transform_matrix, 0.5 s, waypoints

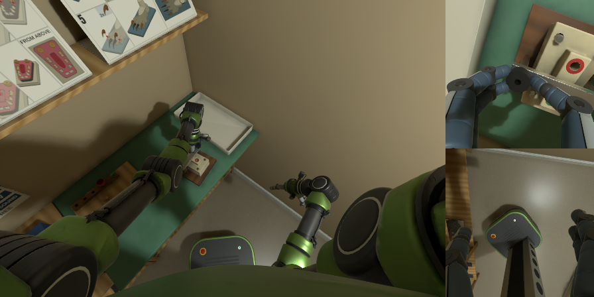R 326 -332 107, 6 -4 -100, -54 -84 0, 126, tips 0 -75 146, 12 74 147, -12 74 147. L 625 80 128, 15 -6 -99, -91 39 -17, 24, tips 0 21 145, 12 -20 147, -12 -20 146. Base. Camera 101 -7 970, 50 -5 -86, -9 -100 0
right matrix: 0.841 -0.538 0.056 0.326 -0.537 -0.843 -0.038 -0.332 0.068 0.001 -0.998 0.107; gripper: 0.126; thumb: 0.000 -0.075 0.146; index: 0.012 0.074 0.147; middle: -0.012 0.074 0.147
left matrix: -0.393 -0.907 0.153 0.625 -0.919 0.388 -0.064 0.080 -0.001 -0.166 -0.986 0.128; gripper: 0.024; thumb: 0.000 0.021 0.145; index: 0.012 -0.020 0.147; middle: -0.012 -0.020 0.146
base: 0.000 0.000 0.000

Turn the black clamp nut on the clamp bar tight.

right matrix: 0.841 -0.538 0.056 0.326 -0.536 -0.843 -0.038 -0.332 0.068 0.002 -0.998 0.107
left matrix: -0.988 0.151 -0.031 0.626 0.154 0.977 -0.150 0.081 0.008 -0.153 -0.988 0.129; gripper: 0.009; thumb: 0.000 0.010 0.142; index: 0.012 -0.012 0.144; middle: -0.012 -0.014 0.145
